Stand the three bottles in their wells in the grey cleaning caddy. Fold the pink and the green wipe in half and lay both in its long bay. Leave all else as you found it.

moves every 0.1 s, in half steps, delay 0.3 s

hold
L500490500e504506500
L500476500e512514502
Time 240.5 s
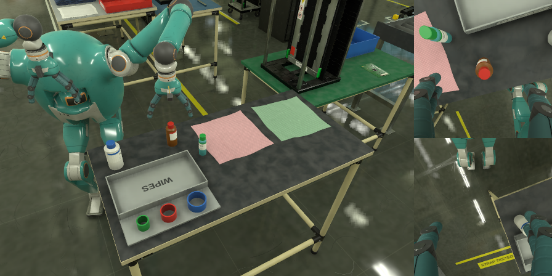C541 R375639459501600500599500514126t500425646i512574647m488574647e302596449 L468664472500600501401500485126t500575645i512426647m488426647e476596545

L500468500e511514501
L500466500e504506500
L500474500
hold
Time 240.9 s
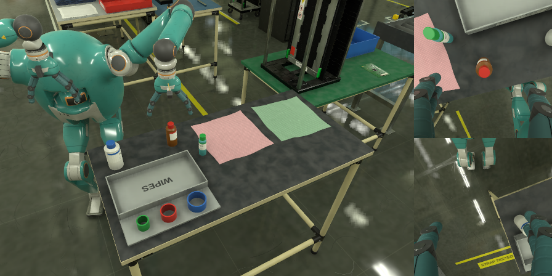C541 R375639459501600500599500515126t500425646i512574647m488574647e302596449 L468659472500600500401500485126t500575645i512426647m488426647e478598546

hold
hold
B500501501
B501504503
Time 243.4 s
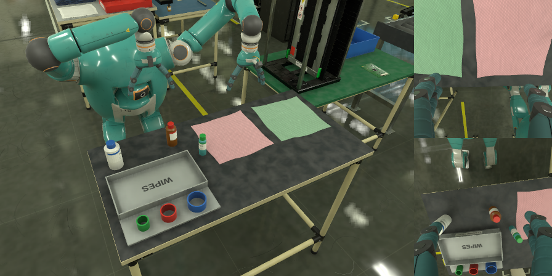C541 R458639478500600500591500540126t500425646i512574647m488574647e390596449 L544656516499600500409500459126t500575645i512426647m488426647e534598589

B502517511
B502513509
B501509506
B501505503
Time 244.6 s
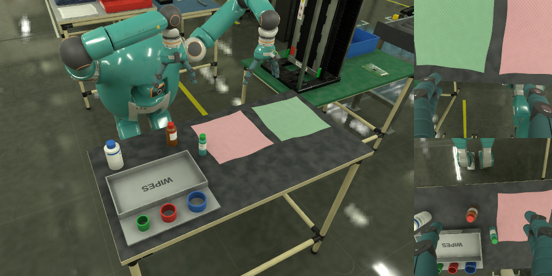C541 R473639485500600500589500545126t500425646i512574647m488574647e408596452 L558656527499600501411500454126t500575645i512426647m488426647e543598600

R463514471494514499500t500509499i500490499m500490499 L461516450470528505500t500491499i500511499m500511499
R452520463491520500500t500507500i500489500m500489500 L454520442468534506500t500493500i500511500m500511500
R446522458488524501500t500506500i500496500m500496500 L452522436465536506500t500494500i500511500m500511500
R443524454487526500500t500506500i500495500m500495500e437500487 L452524436463536505500t500494500i500512500m500512500
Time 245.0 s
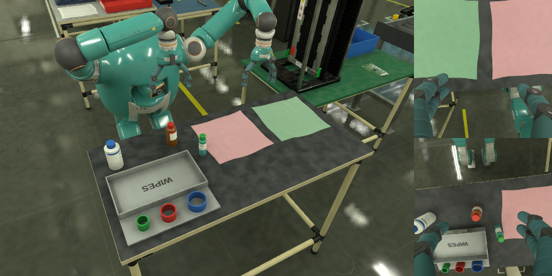C541 R468642480501600497593501538105t500438646i512560647m488560647e402597449 L552659519496599486405492468105t500562646i512440647m488440647e545601601

R441526453488526498500t500498500e433500490 L452522436463536505500t500493500i500512500m500512500
R438524454488528498500t500505501i500490500m500490500 L453522435463538505500t500492500i500510500m500510500
R439524452487528500500t500502500i500499500m500499500 L453522435463538505500t500492500i500505500m500505500
R441526453488526501500t500506500i500496500m500496500 L453524435462536507500t500491500i500503500m500503500
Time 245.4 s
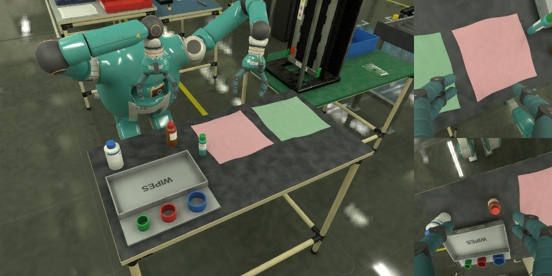C541 R455647471500599488598502520092t500444646i512553647m488553647e388597446 L541663505485592463401483498083t500554646i512454647m488454647e549607601

R441526453488526501500t500501499i500503500m500503500 L453524435462536507500t500495500i500501500m500501500
R439524452487526500500 L453524435465536506500i500506500m500506500
R441524453487526500500i500503500m500503500e440510502 L453524435465538506500i500501500m500501500
R443524454488526501500 L454526433463538505500t500497500i500502500m500502500
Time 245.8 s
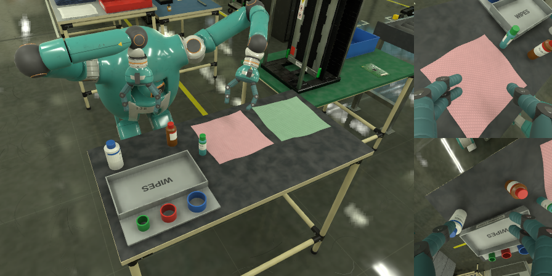C541 R442652461497598479600503499084t500448646i512549647m488549647e375600445 L530668490467578446407482531068t500545646i512459647m488459647e556615596

R446522458489526499500 L454526433463536505500t500489499i500506499m500506499
R453520461489522499500 L457524436466534505500t500497500i500498500m500498500
R460516468491516500500 L460520443469530504500
R473512479493512501500 L471514457476522503500t500503500
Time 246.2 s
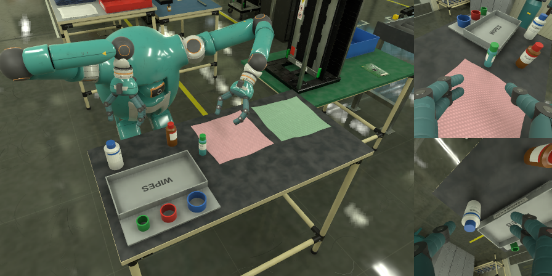C541 R429657451493596471598501480087t500447645i512552647m488552647e363603445 L519673476448560440420489559061t500541646i512463647m488463647e564629584

R482508486496508500500 L481510472485516503500
R490504493 L491506486492508502500
R496502498500502500500
hold
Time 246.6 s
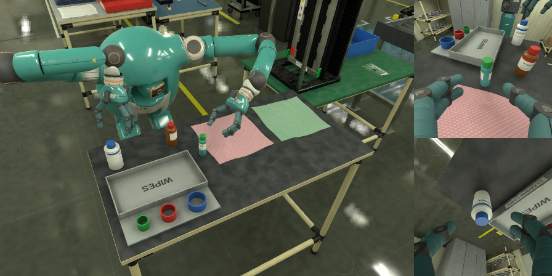C541 R423660445490594467595500470087t500447645i512552647m488552647e357606446 L512676466435548441432499573063t500541646i512460647m488460647e567643574

hold
R499514493t500506500i500496500m500496500 L484510492t500496500i500504500m500504500
R498528487 L469520481t500495500i500505500m500505500
R496538482i500496500m500496500 L461524475t500495500i500505500m500505500
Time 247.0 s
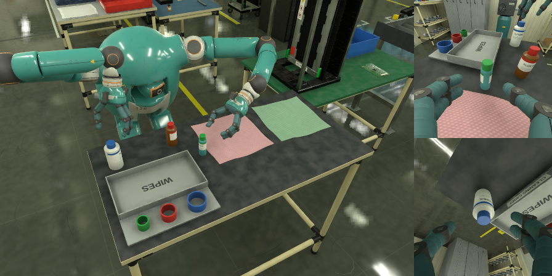C541 R422660445490594467595500469087t500447645i512552647m488552647e356606446 L512676466434547441433500574064t500541645i512460647m488460647e567644573

R496544482i500495500m500495500 L465524472t500495500i500505500m500505500
R495544484 L468522474t500495500i500505500m500505500
R496540486t500501500i500495500m500495500e495512497 L474520477t500495500i500505500m500505500
R495534488t500502500i500495500m500495500 L485512485t500495500i500505500m500505500
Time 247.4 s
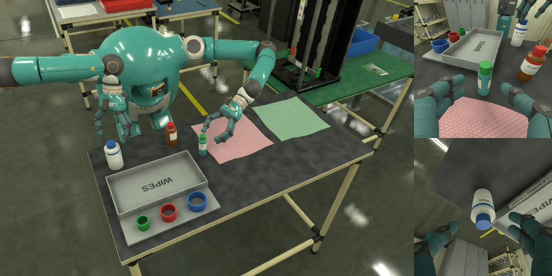C541 R421668442489594467595500469078t500453645i512547647m488547647e355610445 L504681461434547441433500574053t500536645i512465647m488465647e567648566

R498528490t500503500i500495500m500495500 L494502494t500495500i500505500m500505500
R498516495t500503500i500495500m500495500 L500500500t500495500i500505500m500505500
Rt500505500i500495500m500495500 Lt500495500i500505500m500505500
R500500500t500505500i500495500m500495500 Lt500495500i500505500m500505500
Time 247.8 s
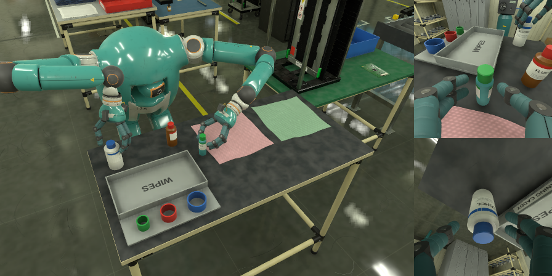C541 R420676439489594467595500469070t500454645i512542647m488542647e354613444 L501683458435547441433500574042t500530646i512471647m488471647e567651562

Rt500505500i500495500m500495500 Lt500495500i500505500m500505500
Rt500505500i500495500m500495500 Lt500495500i500505500m500505500
Rt500505500i500495500m500495500 Lt500495500i500505500m500505500
Rt500505500i500495500m500495500 Lt500495500i500505500m500505500
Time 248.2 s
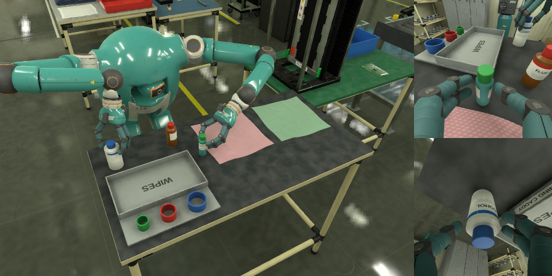C541 R420676439490594467595500469059t500460645i512536647m488536647e354613444 L501683458435547441433500574030t500524645i512477647m488477647e567651562

Rt500505500i500495500m500495500 Lt500500499i500501500m500505500
Rt500505500i500494500m500494500 Lt500501500m500505500
Rt500505500i500494500m500494500 Lm500506500
Rt500504499i500497499m500497499 Lt500496499i500504499m500502499
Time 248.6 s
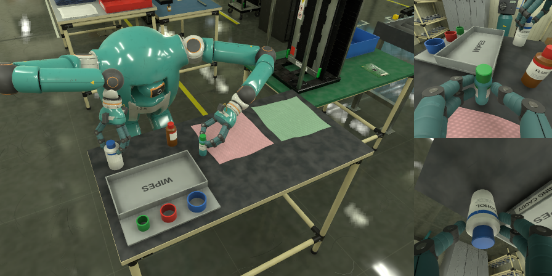C541 R420676439490594467595500469048t500465646i512531647m488531647e354613444 L501683458435547441433500574023t500520646i512479647m488482647e567650562

Rt500512498i500492498m500492498 Lt500490497i500508498m500505498
Rt500519495i500487496m500487496 Lt500488496i500509497m500506497
Rt500519494i500486496m500486496 Lt500488496i500510497m500508497
Rt500520494i500484496m500484496 Lt500487495i500511496m500509496
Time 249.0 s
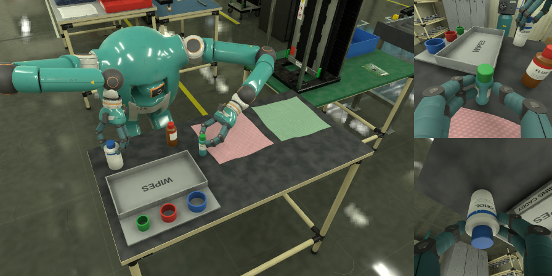C541 R420676439489594467595500469045t500467646i512529647m488529647e354613444 L501683458435547440433500574021t500520645i512481647m488484647e567650562

Lt500487495i500512496m500510496
R500496500 Lt500486495
R502478501
R507456499500498500500 Li500513496
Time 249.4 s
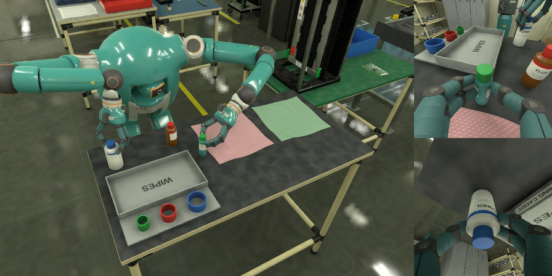C541 R420676439489594467595500469042t500469645i512528647m488528647e354613444 L501683458435547441433500574019t500519645i512481647m488485646e567650562

R527438496500490500500 Lt500486495m500510497
R549428489500482500500 Lt500485494
R576436477500474500500e555472495 Li500514495
R593454461500470500500e573480491 Lm500511496
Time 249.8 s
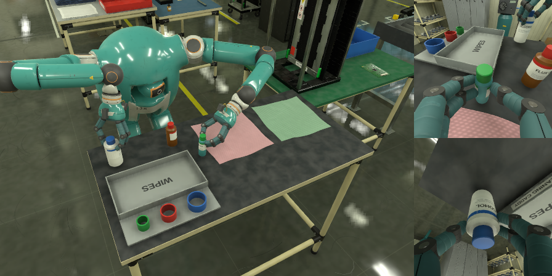C541 R423668439491594467596500472042t500469645i512528647m488528647e355610444 L501683458435547441433500574018t500519645i512481647m488485646e567651562

R600480449500470500500e575496486 Lt500484494
R600500440500470500500e576510484 Li500515495
R600508435498470499500e575516486 Lt500484493i500515494
R600510435498470499500e575516490 Lm500512495
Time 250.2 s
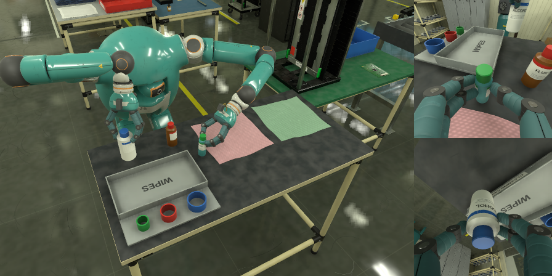C541 R441658431497594466600500492042t500469645i512528647m488528647e369607442 L501683458435547440433500574018t500519645i512481647m488486646e567650562

R602508436498470499500e580516495 Lt500483493i500516494
R600508435498470499500e582520498
R601510433499470497500e585524502
R600510435499470497500e591526507
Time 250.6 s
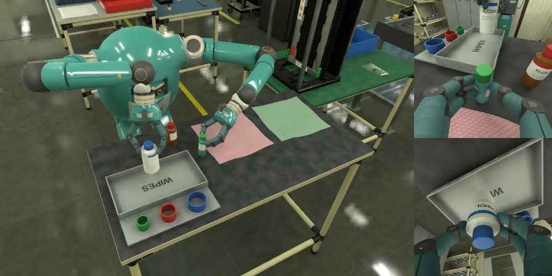C541 R463660416504594467599501514042t500469645i512528647m488528647e386610440 L501683458435547441433500574018t500518645i512481647m488485646e567650562

R594508439498472499500e596528515
R589506443498474499500e595528525
R569506455498478499500
R548504469498484499500
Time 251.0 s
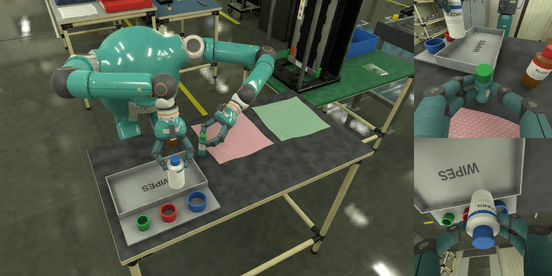C541 R484662402511594469594500535042t500469645i512528647m488528647e406616441 L501683458435547440433500574018t500518645i512481647m488485646e567650562

R525502482
hold
hold
hold
